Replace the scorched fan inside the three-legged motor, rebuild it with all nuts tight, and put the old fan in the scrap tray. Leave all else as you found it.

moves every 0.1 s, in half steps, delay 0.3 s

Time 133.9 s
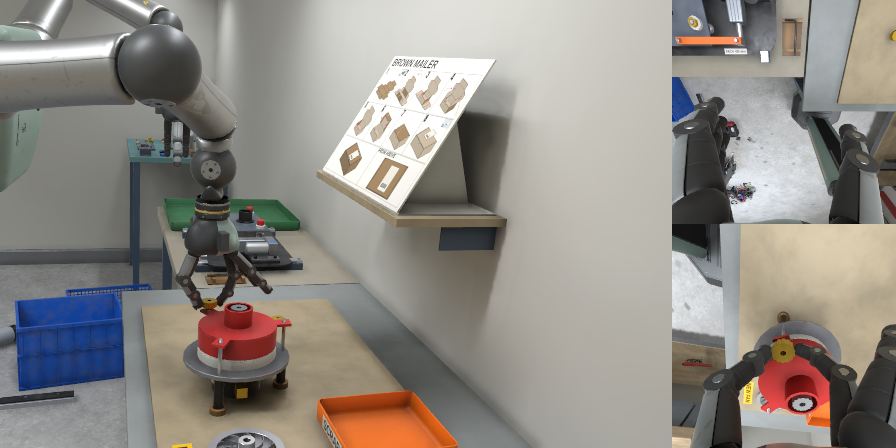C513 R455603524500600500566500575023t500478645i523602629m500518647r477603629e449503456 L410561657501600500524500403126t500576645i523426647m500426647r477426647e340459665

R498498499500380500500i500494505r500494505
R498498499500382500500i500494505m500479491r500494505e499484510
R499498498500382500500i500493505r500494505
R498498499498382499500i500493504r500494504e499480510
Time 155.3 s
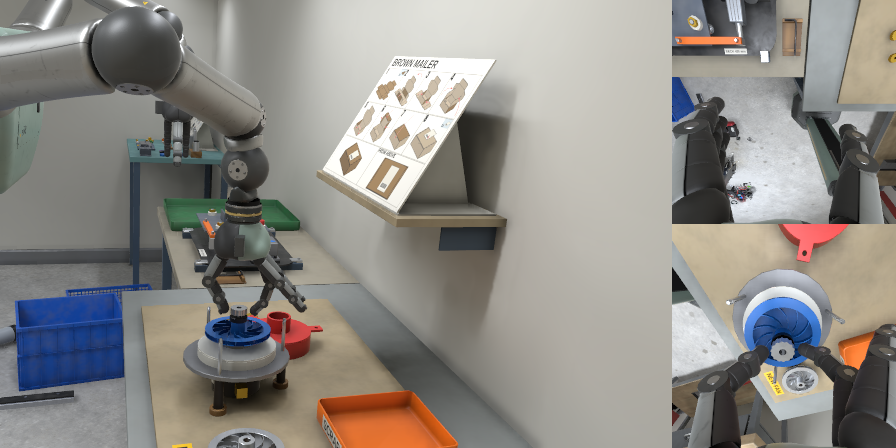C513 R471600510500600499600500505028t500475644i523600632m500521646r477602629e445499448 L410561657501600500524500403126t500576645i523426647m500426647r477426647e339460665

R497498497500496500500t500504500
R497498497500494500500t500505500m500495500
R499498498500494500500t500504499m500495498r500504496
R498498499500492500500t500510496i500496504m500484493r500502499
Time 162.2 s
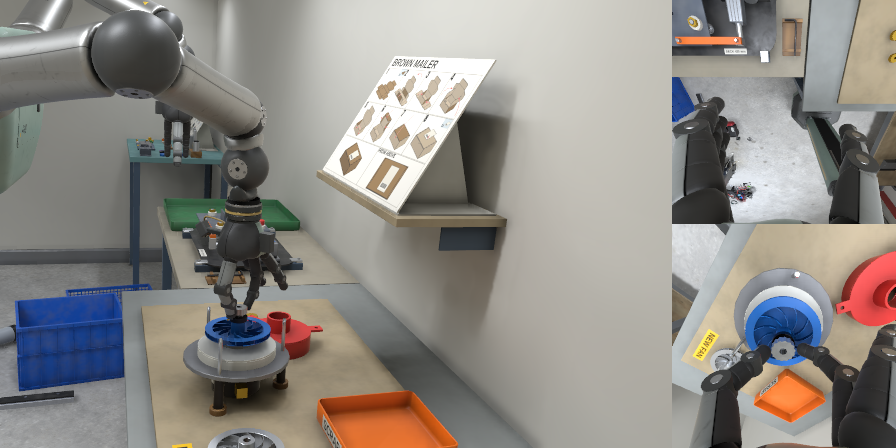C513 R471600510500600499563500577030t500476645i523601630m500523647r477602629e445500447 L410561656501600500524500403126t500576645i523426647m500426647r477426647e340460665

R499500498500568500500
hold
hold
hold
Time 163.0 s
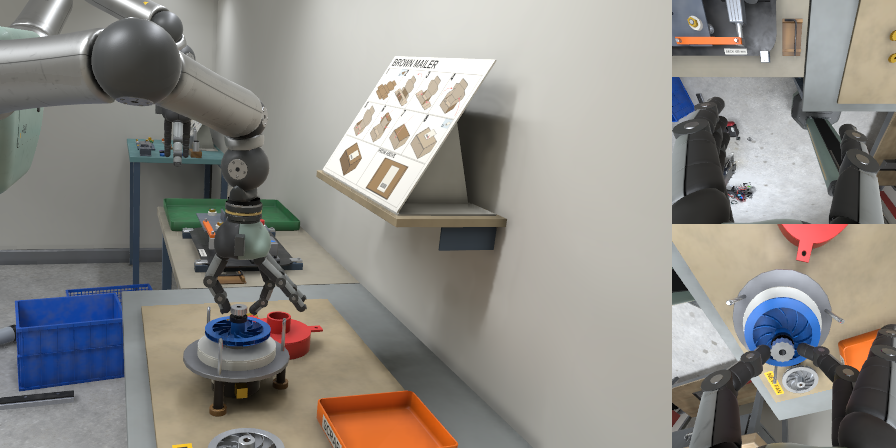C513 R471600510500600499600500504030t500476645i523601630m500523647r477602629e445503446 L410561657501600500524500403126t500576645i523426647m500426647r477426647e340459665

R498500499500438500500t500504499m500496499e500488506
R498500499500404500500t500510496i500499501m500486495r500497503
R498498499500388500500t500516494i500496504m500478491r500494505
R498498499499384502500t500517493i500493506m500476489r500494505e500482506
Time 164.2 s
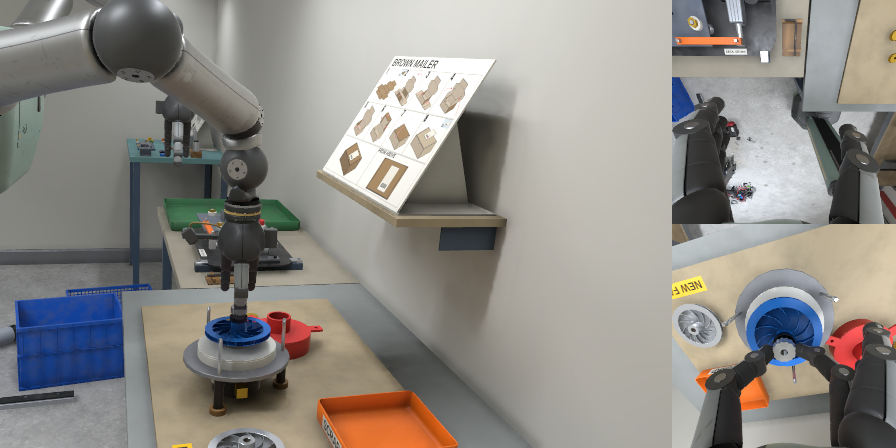C513 R470600510500600500462500592020t500480645i523589640m500518646r477589640e444494449 L410561656501600500524500403126t500576645i523426647m500426647r477426647e340459665

R495496496498382501500i500494503r500498501
R495496496498384501500m500477490r500499500
R495498496498384499500e501502498
R495498496500386500500r500498501
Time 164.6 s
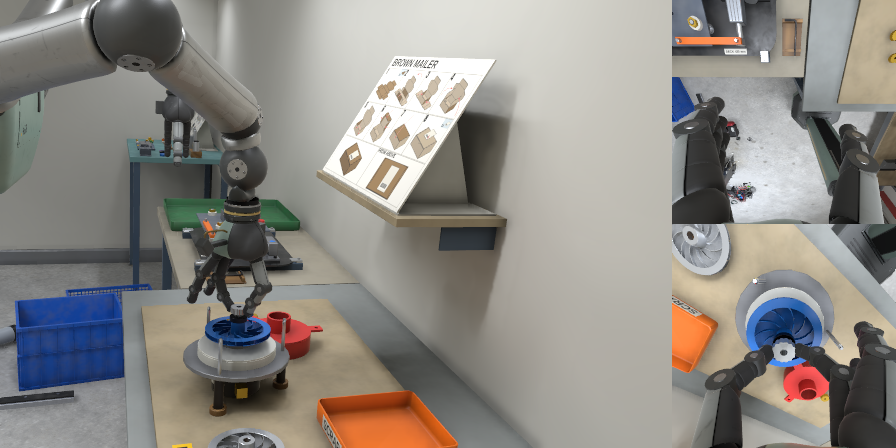C513 R470600510500600500405500530020t500480645i523581643m500518646r477586642e444493449 L410561657501600500524500403126t500576645i523426647m500426647r477426647e339460665

R497496495499386502500r500496502
R497496495498384501500e503506503
R497498495498382499500
R497498495500382500500
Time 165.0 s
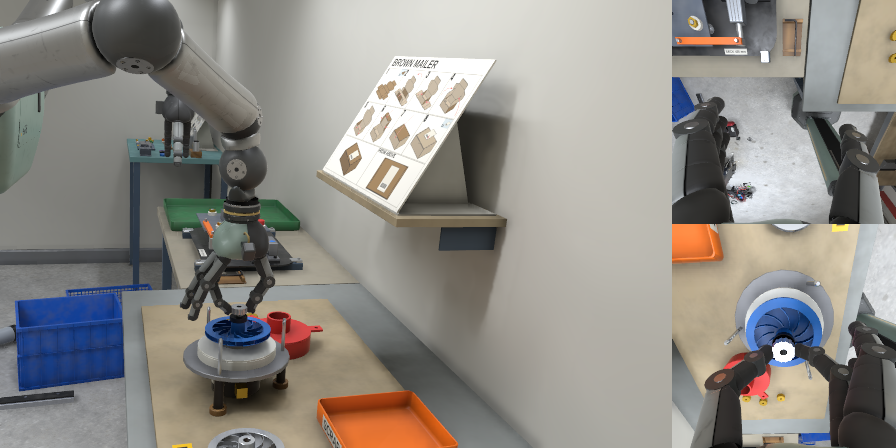C513 R470600510500600500416500446020t500480645i523578645m500518646r477584643e444492450 L410561657501600500524500403126t500576645i523426647m500426647r477426647e339460665

R499496496498386499500i500499500r500498501e501502498
R499496496498384499500
R499498496500386500500
R499498498500386500500e501502502
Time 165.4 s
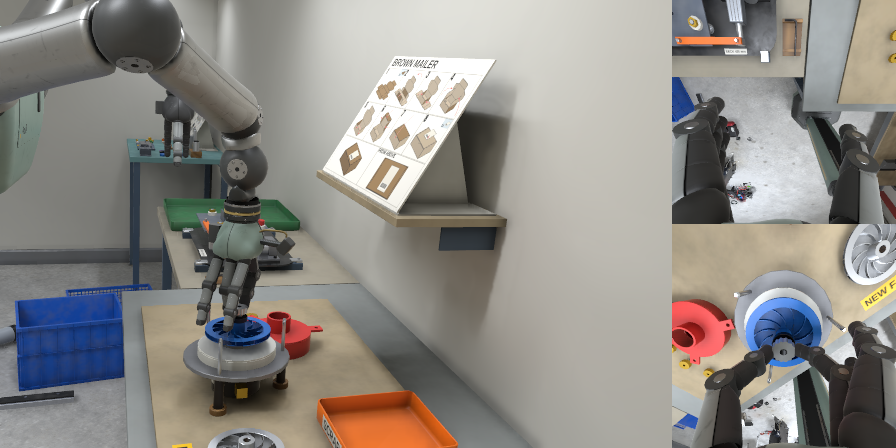C513 R470600510500600500488500401020t500480645i523578645m500518646r477581644e444493449 L410561657501600500524500403126t500576645i523426647m500426647r477426647e339460665

R499496498498386499500
R501496498498392499500
R501496498500432500500
R498496499500476500500
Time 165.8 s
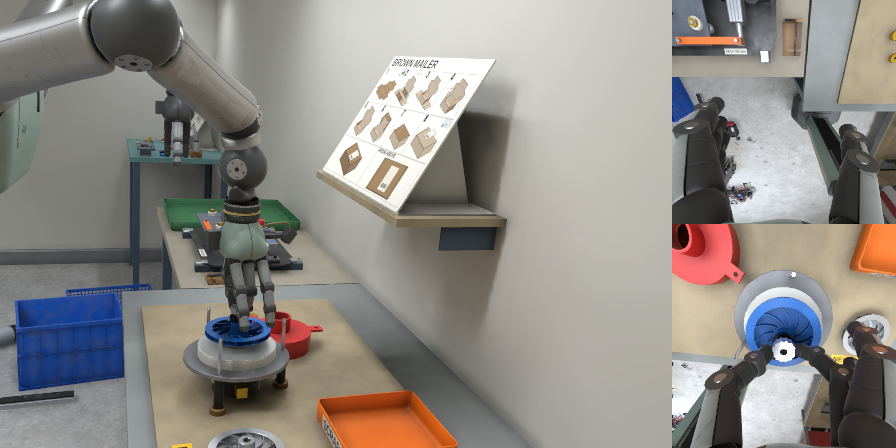C513 R470600510500600500568500427020t500480645i523577645m500518646r477580645e444493449 L410561657501600500524500403126t500576645i523426647m500426647r477426647e340459665

hold
hold
R499498498500504500500t500509497m500488495
R499498498500510500500t500501500m500499500
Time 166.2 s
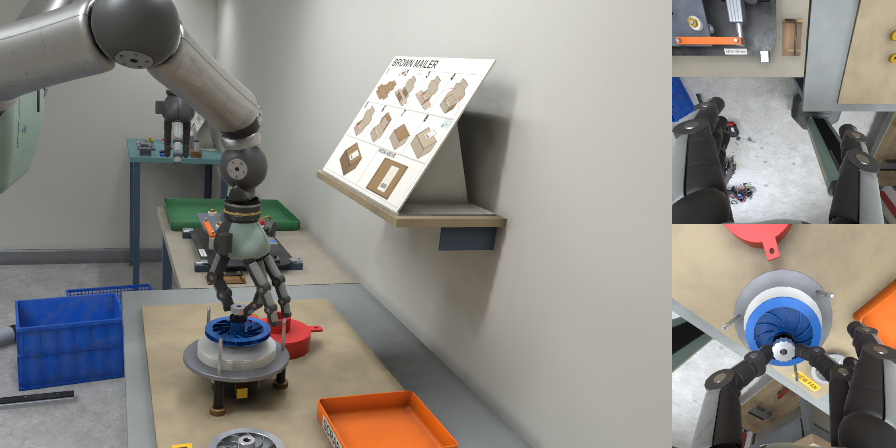C513 R470599510500600500592499460020t500480645i523577645m500518646r477580645e444492450 L410561657501600500524500403126t500576645i523426647m500426647r477426647e340459665

R499496498500522500500t500499500m500501500
R499498498500538500500
R499500498502568501500t500499500m500501500
R499500498502598499500i500502499m500501500r500501499
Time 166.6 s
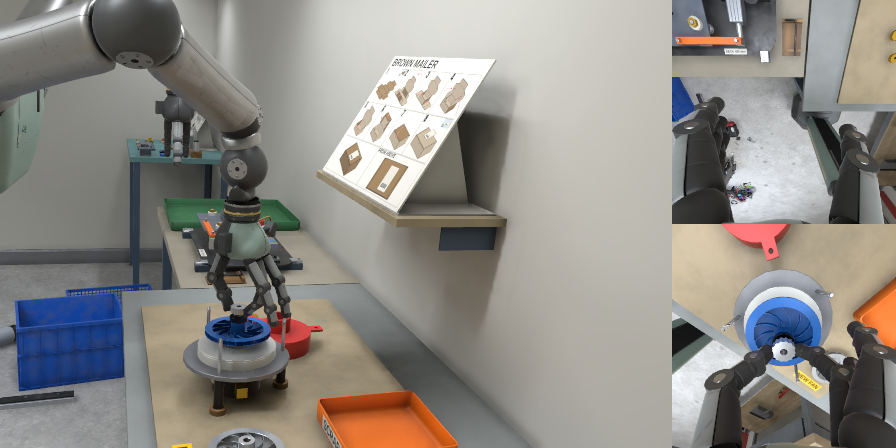C513 R470599510500600500589500455023t500479645i523577645m500519647r477580645e444492450 L410561657501600500524500403126t500576645i523426647m500426647r477426647e340459665

R497498497501614498500t500497500m500503500
R496498499501616498500t500498499e502512499
R496500499500616500500t500498499r500501500
R498498499502616501500t500500499
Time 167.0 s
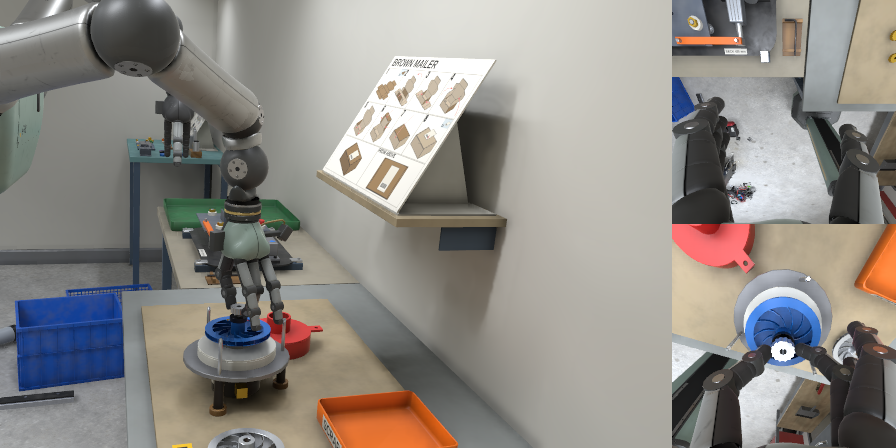C513 R470599510500600500540500408027t500476645i523578644m500521647r477580644e444496448 L410561657501600500524500403126t500576645i523426647m500426647r477426647e340459665

R498498499502614499500i500506497r500505497
R498500499501614498500i500512494r500513492e502512499
R497500497500616500500i500514492r500514492
R496498499500616500500t500500501i500513492r500513491e502500501
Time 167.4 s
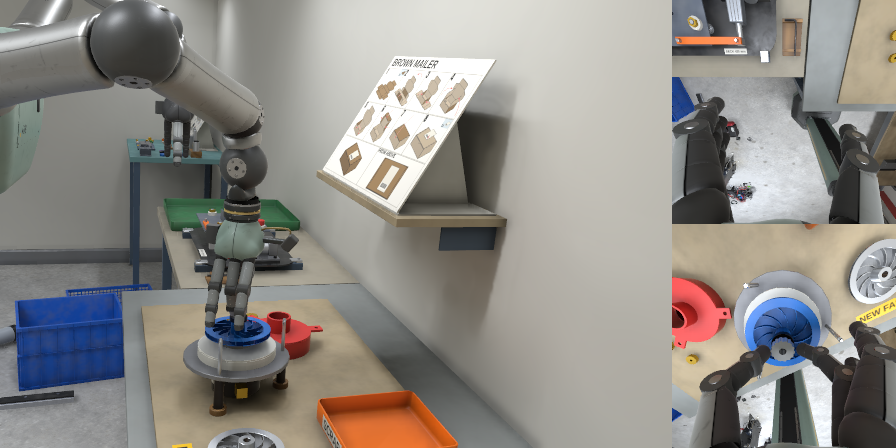C513 R470599510500600500466500406030t500475644i523579644m500523647r477581644e444499446 L410561657501600500524500403126t500576645i523426647m500426647r477426647e340460665

R498498499501614498500i500511492r500509493e501494502
R498498501501616498500
R498500499502616499500i500504496e502510501
R498500499502614499500i500503497r500502498e501494504
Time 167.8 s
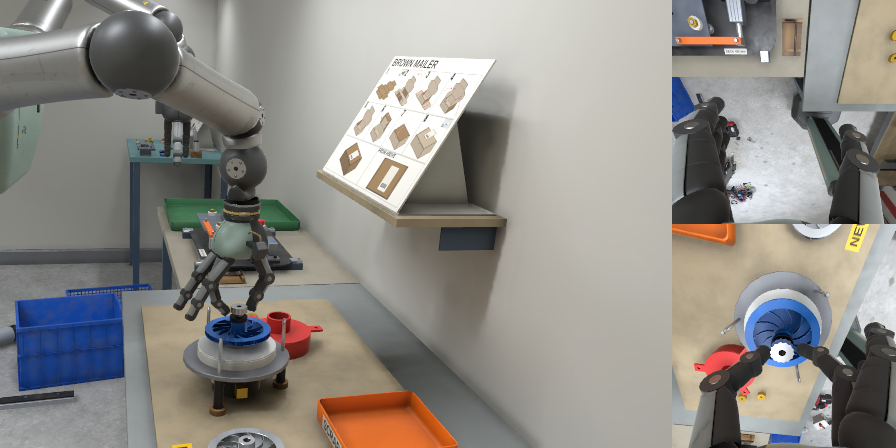C513 R470599510500600499406500465030t500475645i523595635m500523647r477596634e444500447 L410561657501600500524500403126t500576645i523426647m500426647r477426647e340459665

R499498498502614501500r500502498e500490506
R498498499502614501500i500502498
R498498499500616500500e503508503
R500498500501616498500e502494507
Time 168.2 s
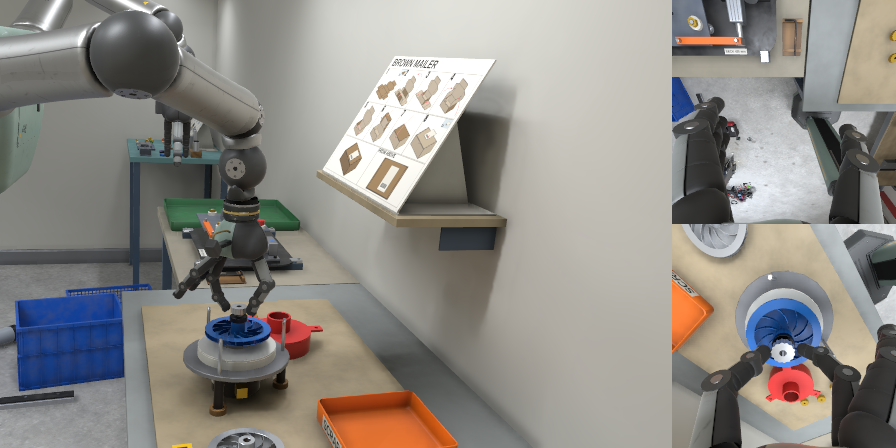C513 R470599510500600500413501549030t500475645i523601630m500523647r477601631e444500447 L410561656501600500524500403126t500576645i523426647m500426647r477426647e340460665

R501498498501614498500
R498498499502616499500r500501500e501504502
R498500499502614499500i500500501e501494504
R499498498502616499500e501494504
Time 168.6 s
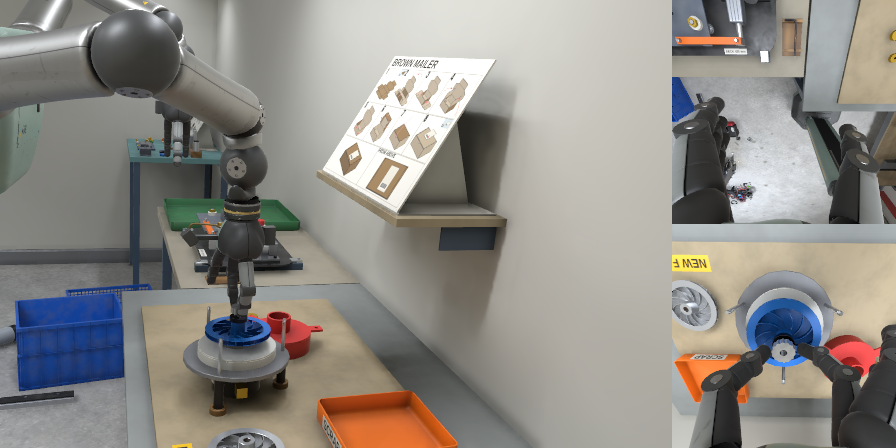C513 R470599510500600499482501598030t500475645i523602629m500523647r477602629e444500447 L410561657501600500524500403126t500576645i523426647m500426647r477426647e340460665

R499498498502616501500i500500501
R499500498502616501500e502516499
R499500498501616498500
R499498498501606498500i500501499
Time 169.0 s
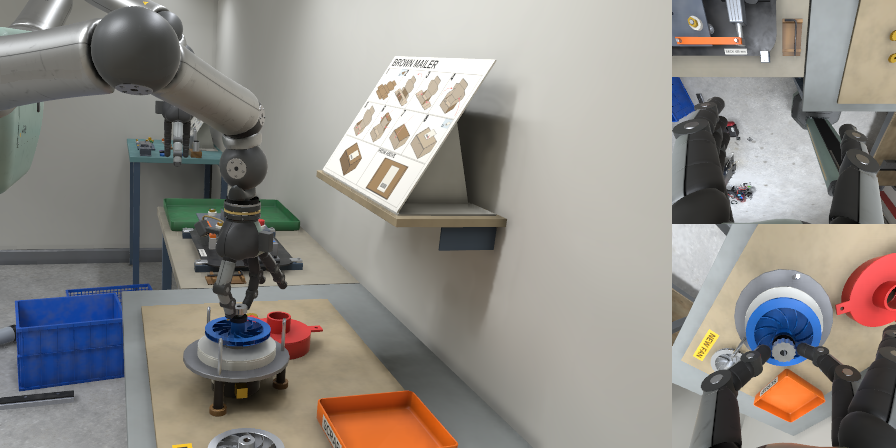C513 R470599510500600500563500578030t500475645i523603629m500523647r477603629e444500447 L410561657501600500524500403126t500576645i523426647m500426647r477426647e340459665

R499498498502568501500i500502498e501506502
hold
hold
hold
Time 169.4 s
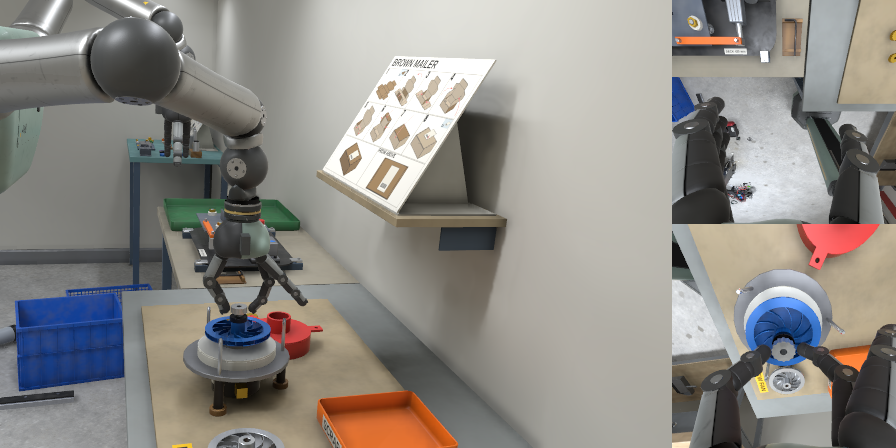C513 R470599510500600500600500506030t500475645i523601631m500523647r477603629e444503446 L410561657501600500524500403126t500576645i523426647m500426647r477426647e340459665

R496498499500496500500t500503500i500502498m500498500
R496498499500492500500t500506500m500495500
R498500499500484500500m500495500
R498500499500470500500t500506500m500495500
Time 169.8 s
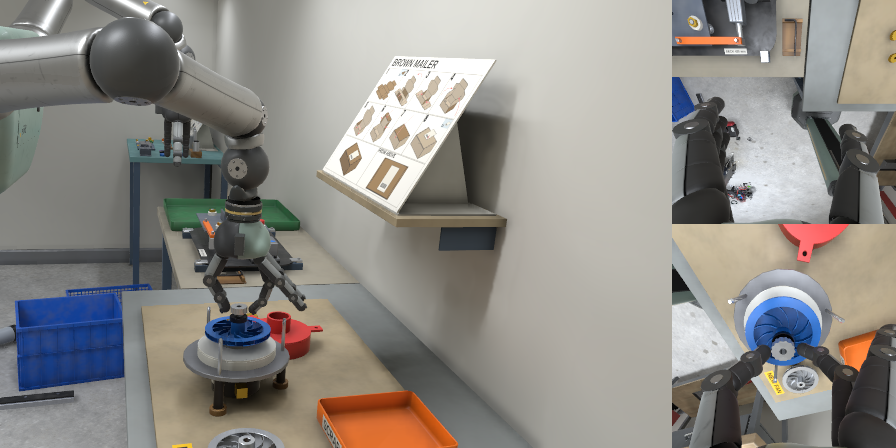C513 R471599510500600500600500505029t500475645i523601631m500523647r477603629e444502446 L410561657501600500524500403126t500576645i523426647m500426647r477426647e340459665

R498500499500434500500t500504498i500502498m500495498
R498500499498402499500t500510496i500499500m500485494r500496504e502486509
R498498499498388499500t500515494i500496503m500477490r500494505
R498498501500386500500t500516493i500494504m500476489r500494505
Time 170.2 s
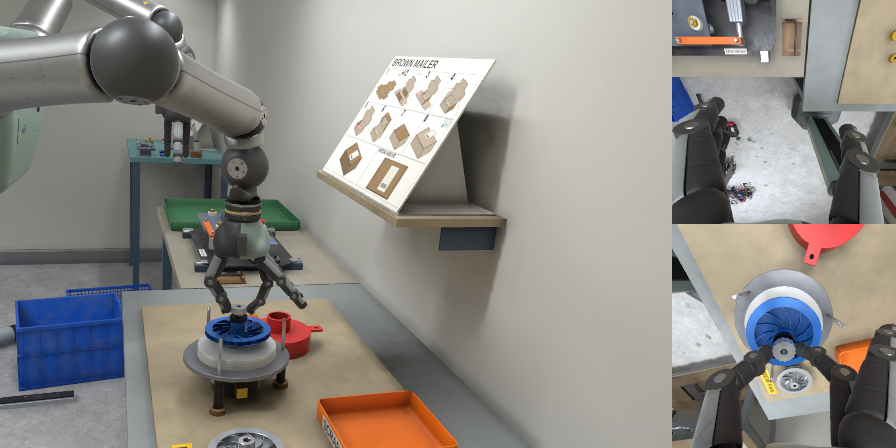C513 R470599510500600500597500524023t500479646i523600631m500520647r477603629e445502446 L410561657501600500524500403126t500576645i523426647m500426647r477426647e340459665

R498498501500384500500i500495503r500494505e500484508
R496496499500384500500t500516493i500498502m500477490r500494505
R496496499498382501500t500516494r500493505
R496496501498384501500i500501499e501480511
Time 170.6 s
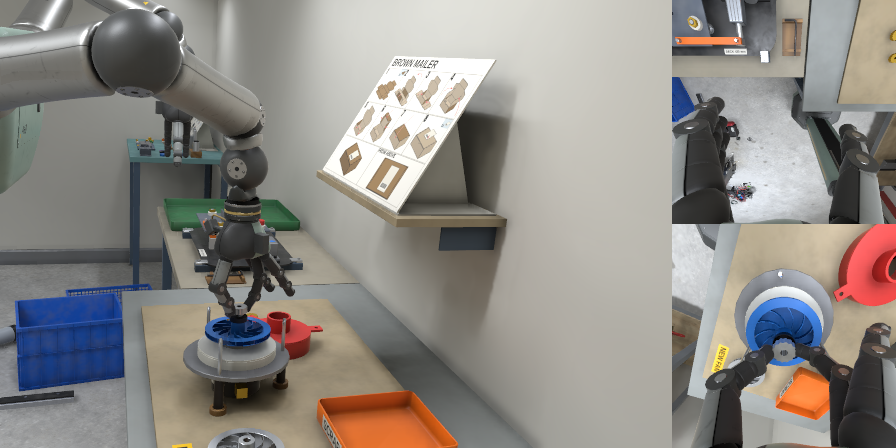C513 R470600510500600500547500588020t500480645i523591638m500518646r477597634e444499447 L410561657501600500524500403126t500576645i523426647m500426647r477426647e340460665

R496496501499382502500
R496496499500384500500i500498501r500496503
R494496498500382500500i500496502r500495503e499482510
R494498498498384499500i500495503r500497502e500490506
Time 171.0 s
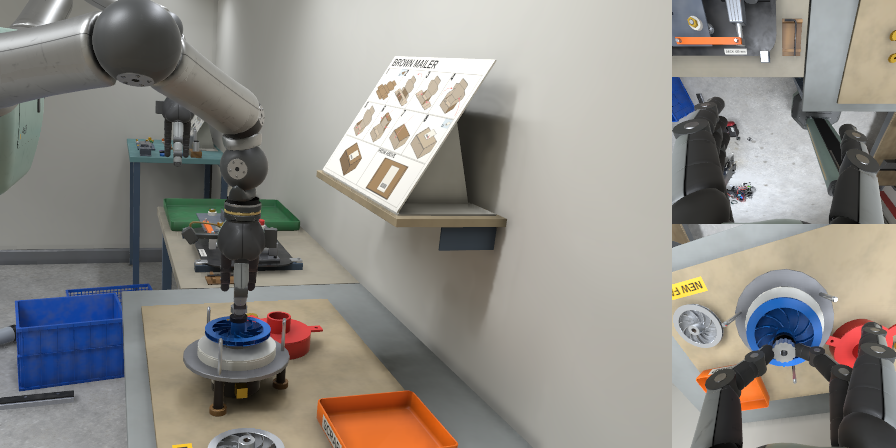C513 R470599510500600500463500593020t500480645i523589640m500518646r477590639e444495449 L410561657501600500524500403126t500576645i523426647m500426647r477426647e340459665

R496498499498386499500
R495496496498382501500i500496502r500499500
R495496496498384501500r500499500e501500502
R497498497499384502500e502510499
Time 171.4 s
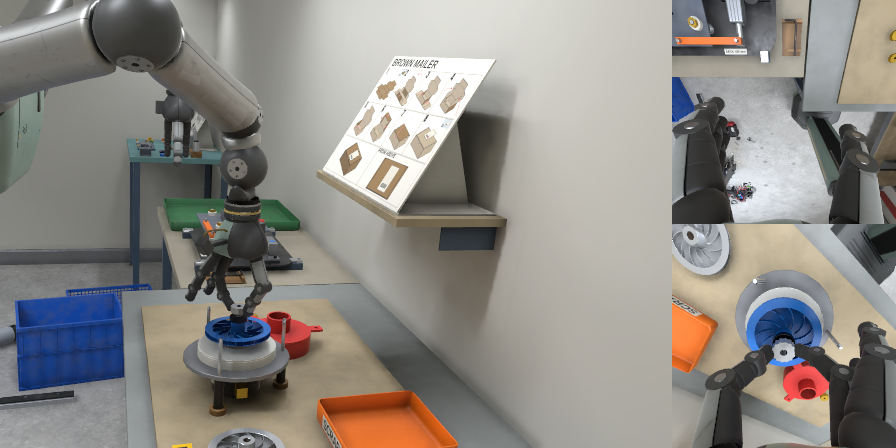C513 R470599510500600500402500519020t500480645i523585642m500518646r477586642e444493449 L410561657501600500524500403126t500576645i523426647m500426647r477426647e339460665

R497498497500386500500i500498501r500497501
R497496497500384500500
R497496497498382499500i500497501r500495502e502504501
R497498497498382499500r500495502
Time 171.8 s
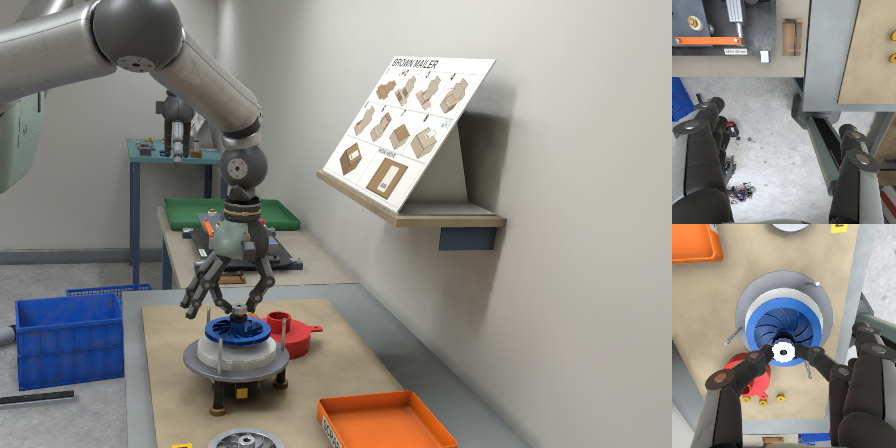C513 R470599510500600500422500438020t500480645i523582644m500517646r477584642e444493449 L410561657501600500524500403126t500576645i523426647m500426647r477426647e339460665

R499498498499384502500
R499496498499384502500e501504502
R499496498498384499500
R499498498498386499500
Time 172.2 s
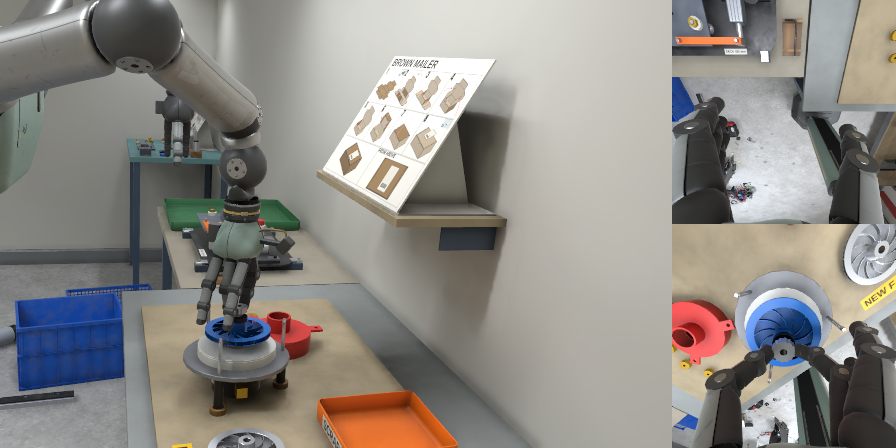C513 R470599510500600500487500401020t500480645i523579645m500518646r477579644e444492450 L410561657501600500524500403126t500576645i523426647m500426647r477426647e340459665

R499498498500382500500
R498496499500392500500
R499496498500432500500
R499498498500476500500
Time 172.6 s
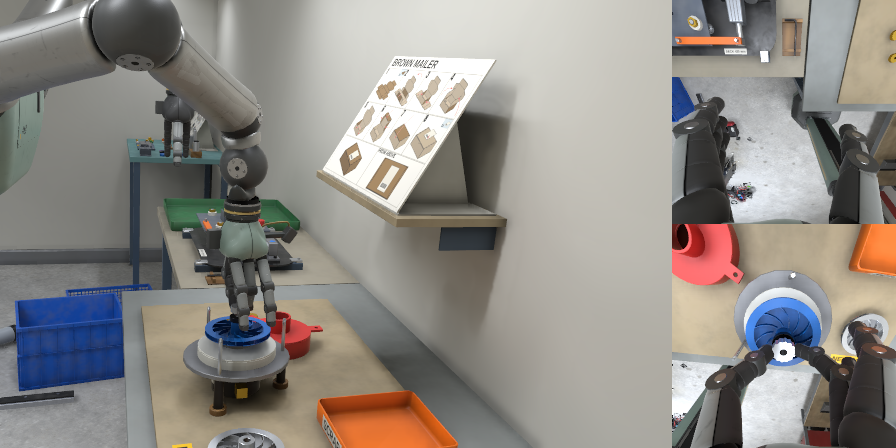C513 R470599510500600500576500435020t500480645i523579645m500518646r477578645e444491450 L410561657501600500524500403126t500576645i523426647m500426647r477426647e339460665

hold
hold
R498498499500506500500t500513495i500499500m500482493
R498498499500510500500t500504498i500499500m500494498
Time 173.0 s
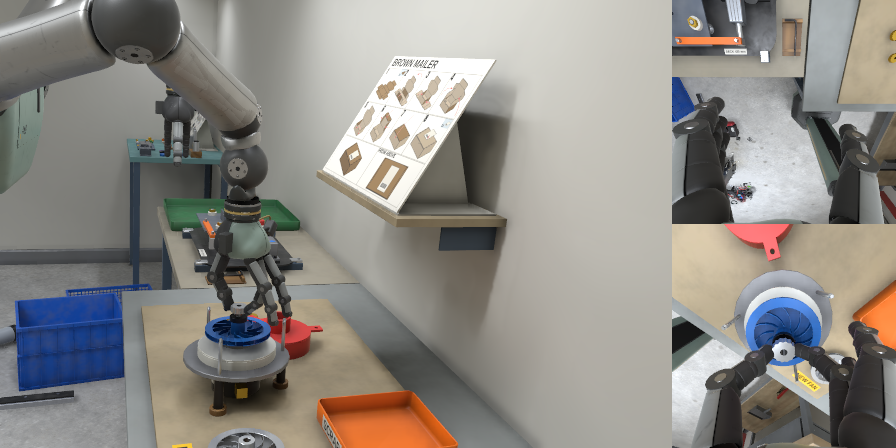C513 R470599510500600500592500461020t500480645i523579645m500518646r477578645e443490450 L410561657501600500524500403126t500576645i523426647m500426647r477426647e339460665

R499496498500520500500t500499500i500501500m500501500e502498507
R499498498500536500500i500501500
R499498498501570498500t500499500
R498498499501600498500m500501500
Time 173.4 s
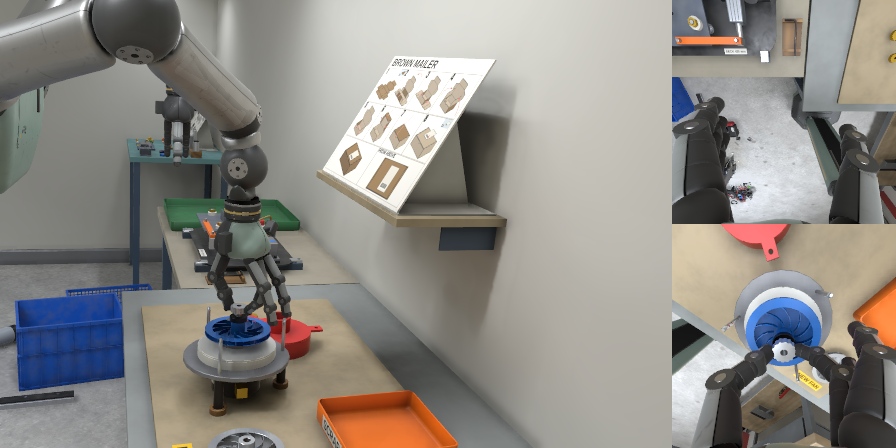C513 R470599510500600500590500456021t500480645i523578645m500519646r477578645e444490451 L410561657501600500524500403126t500576645i523426647m500426647r477426647e340460665

R497498497502614501500t500498500m500502500e502514494
R497500497502616501500t500497500m500503500
R496500499501616498500m500502500
R498498499501616498500m500501500
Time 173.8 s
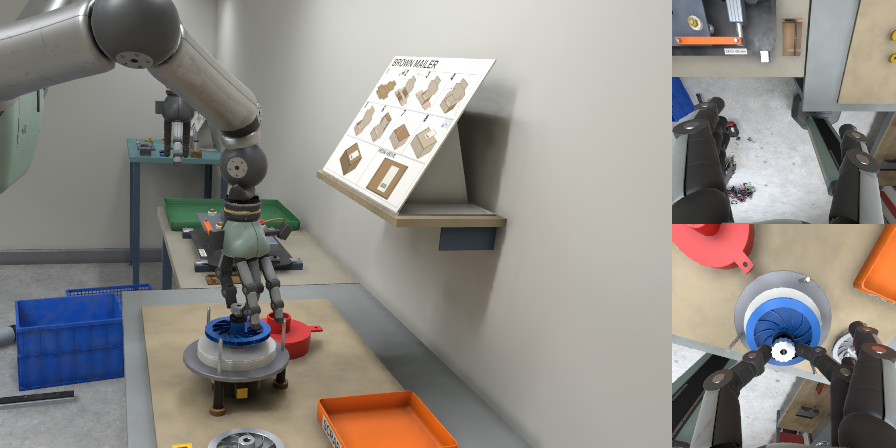C513 R470599510500600500541500409026t500477645i523579645m500521647r477578645e444493449 L410561657501600500524500403126t500576645i523426647m500426647r477426647e340460665

R498498499502616499500i500511494r500512494
R496500499502614499500i500514492r500514492e502514499
R496500499500614500500t500501500i500514492r500514492
R498498499500614500500i500513491r500513491
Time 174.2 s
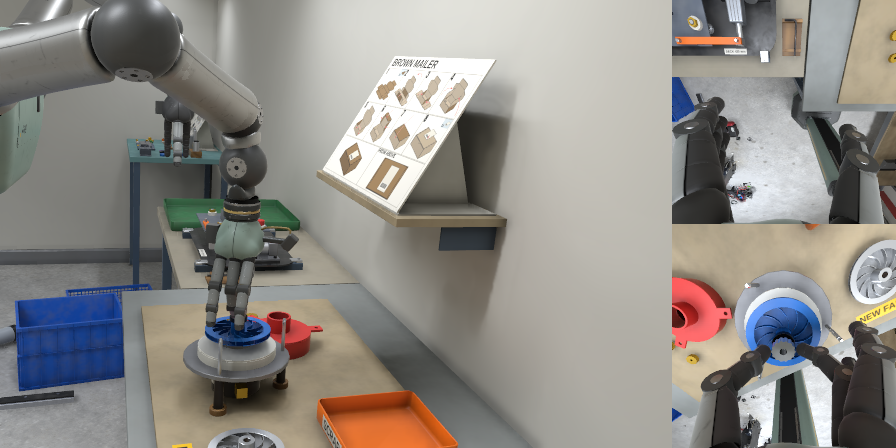C513 R470599510500600500466500406030t500475645i523579645m500522647r477578645e444497447 L410561657501600500524500403126t500576645i523426647m500426647r477426647e340460665

R498498499500616500500i500510492r500510493
R498498499502616499500i500507494r500508494e501506502
R498500499502614499500r500505496e500490506
R498498499501614498500
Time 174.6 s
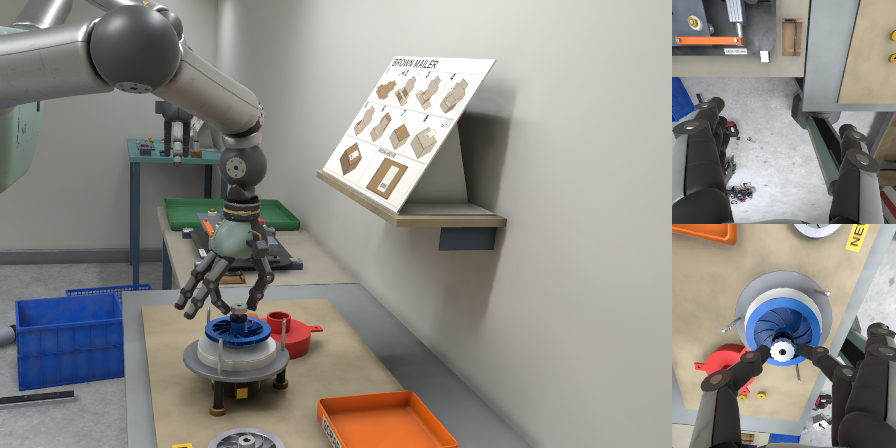C513 R470599510500600499406500465029t500475645i523597634m500522647r477596635e445501447 L410561657501600500524500403126t500576645i523426647m500426647r477426647e340459665

R498498499501616498500i500501499m500501500e503510503
R498500499502614501500e501494504
R499500498502618501500
R501496498501616498500e502506501
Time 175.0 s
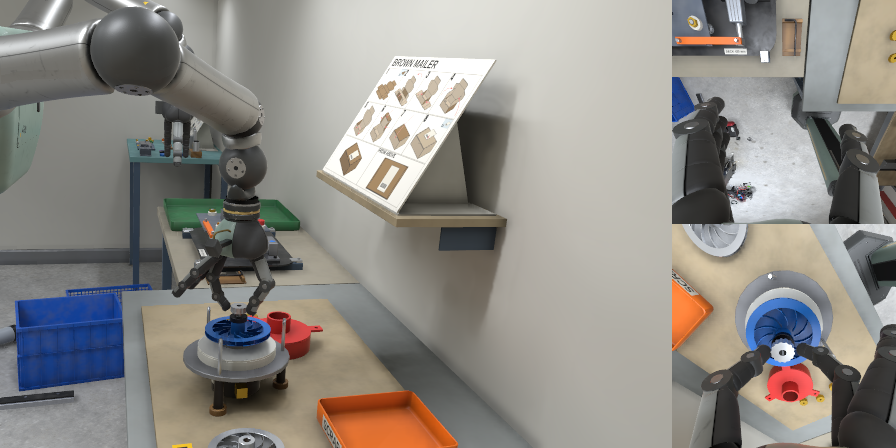C513 R470599510501600499413501549029t500476645i523602630m500522647r477602630e445501447 L410561657501600500524500403126t500576645i523426647m500426647r477426647e340459665

R499498498501616498500e502506501
R498498499502616499500e501494504
R498500499502616501500e501494504
R498498499502614499500
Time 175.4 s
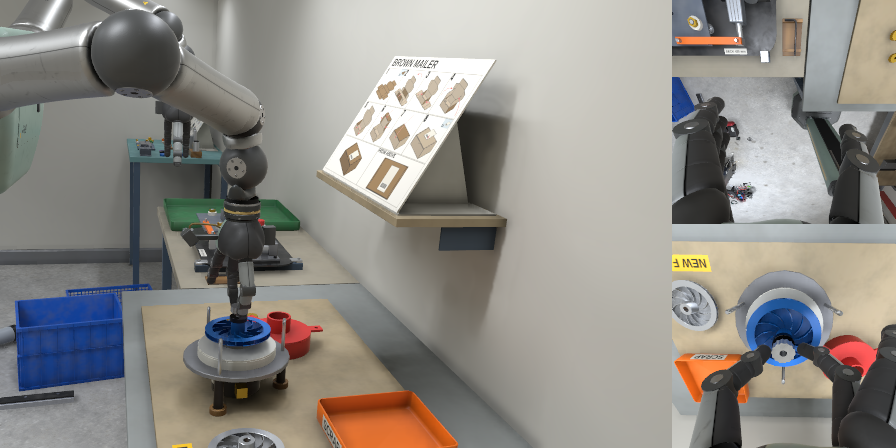C513 R470599510500600499481501598030t500476645i523602629m500523647r477602629e445500447 L410561657501600500524500403126t500576645i523426647m500426647r477426647e340459665

R499498498501616498500e501498502
R499498498502616501500e501492504
R501498498502614499500
R499500498501608498500
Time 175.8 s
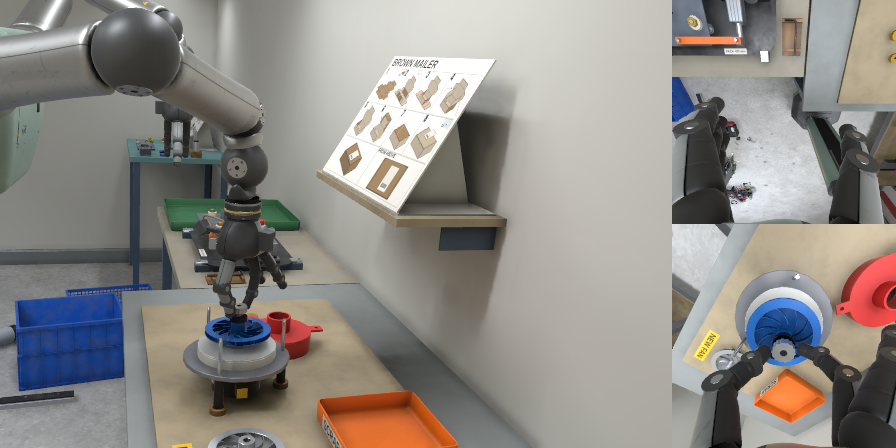C513 R470599510500600499571500570030t500476645i523602629m500523647r477602629e444500447 L410561657501600500524500403126t500576645i523426647m500426647r477426647e340459665

R499500498500568500500
hold
R498498499500504500500
Re501492504
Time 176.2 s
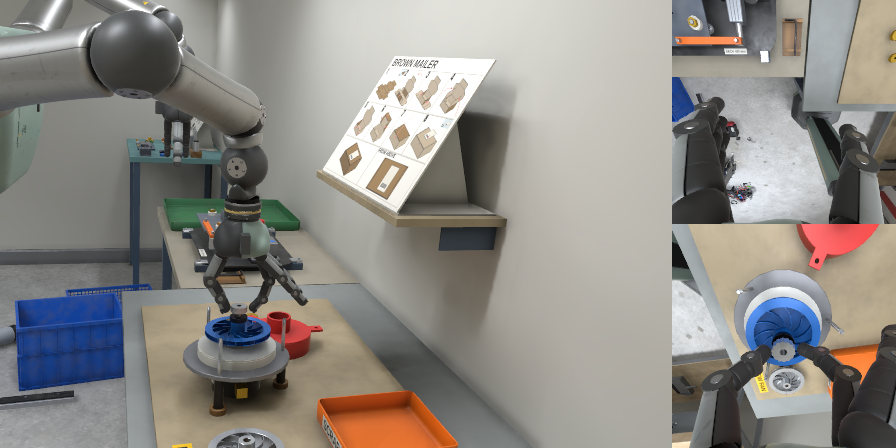C513 R470599510500600499600500506030t500476645i523602629m500523647r477602629e445502446 L410561657501600500524500403126t500576645i523426647m500426647r477426647e340459665

hold
hold
R497498497500496500500t500503500m500498500
R497500497500490500500t500506500m500495500
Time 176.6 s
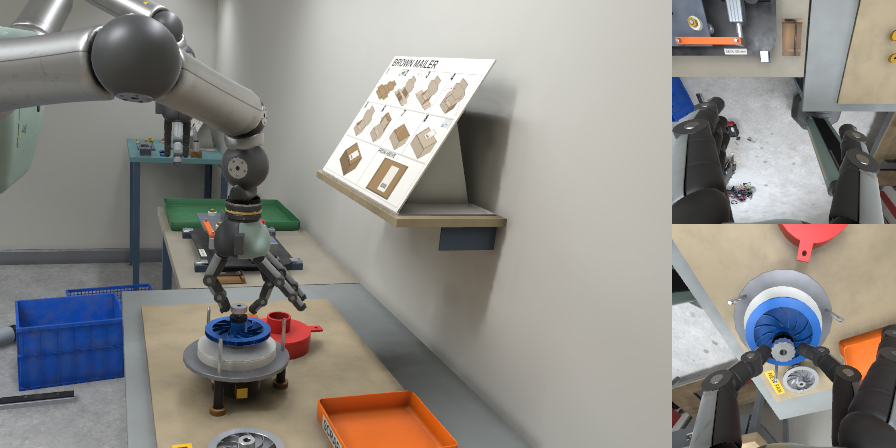C513 R471599510500600499600500504030t500476645i523602629m500523647r477602629e445501447 L410561657501600500524500403126t500576645i523426647m500426647r477426647e340460665

R499500498500482500500
R499500498500470500500t500506500m500495500
R498498499500436500500t500504499m500496499
R498498499500402500500t500509496i500496503m500487495r500497502e500486506
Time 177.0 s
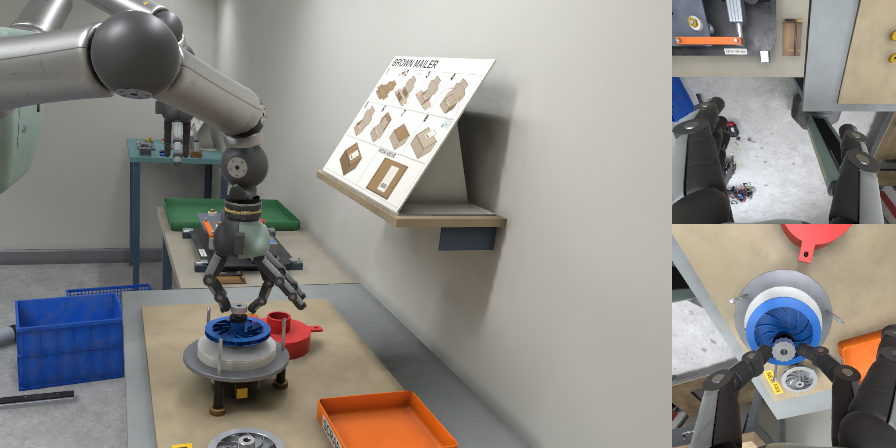C513 R470599510500600499600500509024t500479645i523602629m500521647r477602629e445501447 L410561657501600500524500403126t500576645i523426647m500426647r477426647e340460665

R498498499500388500500t500515494i500494505m500478491r500494505
R498498499500386500500t500516493i500494505m500476489r500494505
R498498499498386499500t500517493i500494505m500476489r500494505e500482508
R498498499498382499500i500494505r500494505
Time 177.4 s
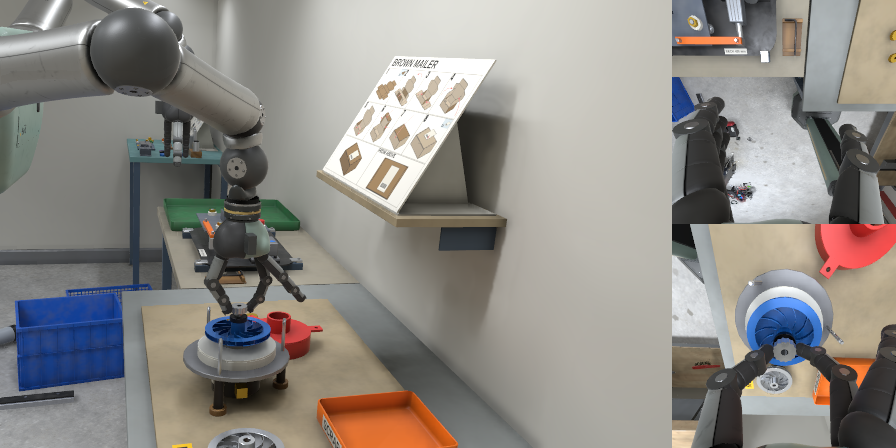C513 R470599510500600500579500561021t500480645i523600631m500519647r477600631e444498447 L410561657501600500524500403126t500576645i523426647m500426647r477426647e340459665

R496496501498384501500i500493505m500476490r500493505
R496496499499384502500i500493504r500493504e500480515
R496498499499382502500i500493504
R494498498500382500500i500493504r500495503e500494506
